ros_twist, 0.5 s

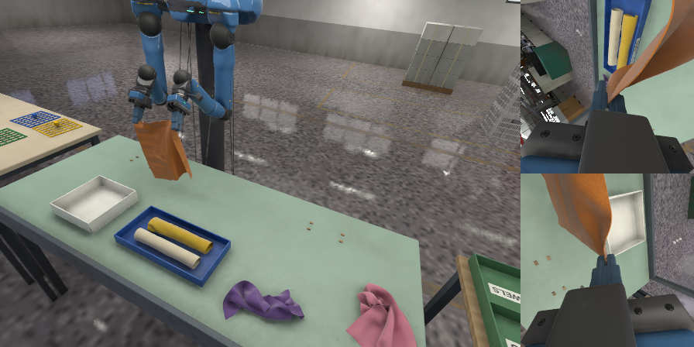R 443 -18 308, 58 9 -81, 81 -3 58, 2. L 464 232 354, 68 32 -66, -72 13 -68, 6. Base. Camera 1186 912 824, -75 -31 -58, -43 90 8

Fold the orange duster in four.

right_twist: {linear: {x: 0.013, y: 0.009, z: 0.032}, angular: {x: -0.41, y: -0.21, z: -0.14}}
right_gripper: {position: 0.000}
left_twist: {linear: {x: -0.026, y: 0.033, z: -0.056}, angular: {x: 0.03, y: 0.05, z: 0.01}}
left_gripper: {position: 0.000}
cmd_vel: {linear: {x: 0.000, y: 0.000}, angular: {z: 0.000}}
